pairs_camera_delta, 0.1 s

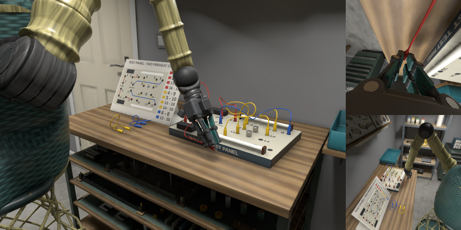R 126 84 865, 36 92 -15, 79 -21 58, 11. Base. Camera 441, -2 -95 -33

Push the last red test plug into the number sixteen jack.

position x=+3 y=-43 z=-11 rotation rx=+7.0 ry=-10.3 rz=+3.3 grip=-11
